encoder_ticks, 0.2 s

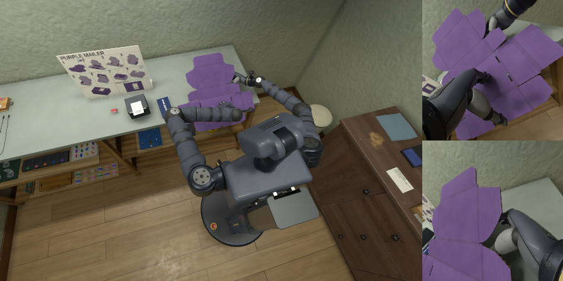R joints 62 34 -69 63 125 -26 10, 714 -93 860, 2 90 -44, 100 0 4, 96, tips 14 -10 123, 21 106 124, 4 106 125, -13 107 122, -28 104 102. L joints 87 12 -103 108 39 -86 104, 503 -43 818, 13 0 -99, -99 0 -13, 96, tips 16 12 123, 21 -106 124, 3 -104 124, -13 -107 122, -28 -104 102. Torso joints 588. Base. Camera -115 254 1810, 42 -13 -90, -27 -96 2
2758,2435,1265,2768,3469,1751,2158,96,14,-10,123,21,106,124,4,106,125,-13,107,122,-28,104,102,3033,2183,872,3275,2486,1065,3226,96,16,12,123,21,-106,124,3,-104,124,-13,-107,122,-28,-104,102,588,0,0,2048

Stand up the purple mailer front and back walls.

2843,2482,1121,2863,3369,1815,2330,96,19,-17,121,21,106,124,4,107,125,-13,107,122,-28,104,102,3009,2184,852,3259,2463,1091,3229,96,15,12,123,21,-106,124,6,-108,128,-13,-107,122,-28,-104,102,587,0,0,2048
